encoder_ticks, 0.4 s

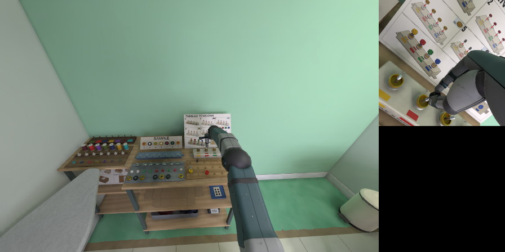R joints -7 59 52 31 0, 820 106 108, 0 0 -100, 99 11 0, 3, tips 15 34 124, 16 57 125, 7 45 63. Torso joints 610. Camera 30 180 764, 85 7 -52, 8 -100 0
1971,2724,2644,2404,2051,3,15,34,124,16,57,125,7,45,63,610

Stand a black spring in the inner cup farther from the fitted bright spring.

1971,2731,2651,2390,2051,0,16,42,122,17,50,123,7,45,63,610
